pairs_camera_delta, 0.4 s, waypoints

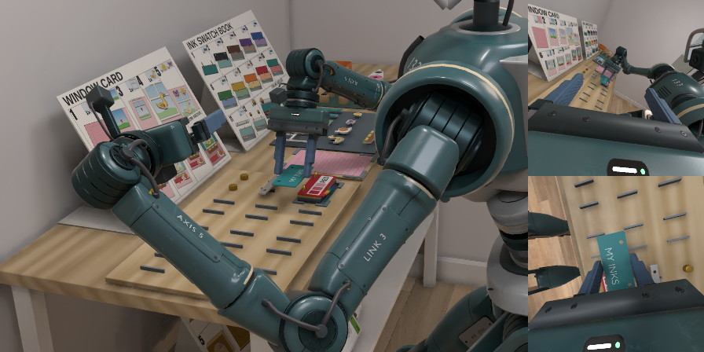R 56 -11 1526, -12 99 -3, -93 -10 36, 48. L -116 -63 1082, 31 -30 90, 89 -24 -39, 110. Base. Camera 652, -5 -93 -37

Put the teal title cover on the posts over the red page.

R: position x=+48 y=-10 z=+58 rotation rx=+0.0 ry=+0.0 rz=-0.3 grip=-6 | L: position x=+0 y=+0 z=+0 | base forward=+0 left=+0 turn_left=+0.0
